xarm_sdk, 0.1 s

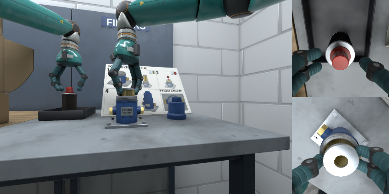R 529 4 107, 0 1 -100, 74 -67 0, 41, tips 0 -29 145, 12 29 146, -12 28 146. L 658 240 124, -1 1 -100, 1 -100 -1, 54, tips 0 37 145, 12 -35 146, -12 -35 147. Base. Head -7 0. Camera 180 -11 85, 99 -13 0, -13 -99 0
right.set_servo_cartesian([529.3, 4.3, 107.1, -179.8, -0.3, 47.9])
right.set_gripper_position(277)
right.move_thumb(0.0, -29.4, 145.1)
right.move_index(11.5, 29.4, 146.4)
right.move_middle(-11.5, 28.1, 146.4)
left.set_servo_cartesian([657.9, 239.6, 124.3, -179.7, 0.4, 0.3])
left.set_gripper_position(367)
left.move_thumb(0.0, 36.6, 145.2)
left.move_index(11.5, -34.9, 146.1)
left.move_middle(-11.5, -35.0, 146.5)
base.move(0.0, 0.0, 0.0)
head.move(-7.2, 0.1)

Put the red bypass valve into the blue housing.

right.set_servo_cartesian([530.2, 4.2, 106.0, -179.8, -0.3, 47.9])
right.set_gripper_position(179)
right.move_thumb(0.0, -12.9, 140.5)
right.move_index(11.5, 16.5, 143.4)
right.move_middle(-11.5, 16.2, 143.6)
left.set_servo_cartesian([658.3, 239.5, 123.8, -179.7, 0.4, 0.3])
left.set_gripper_position(308)
left.move_thumb(0.0, 32.1, 145.2)
left.move_index(11.5, -31.4, 146.1)
left.move_middle(-11.5, -30.5, 146.5)
base.move(-0.1, 0.0, 0.0)
head.move(-7.2, 0.0)
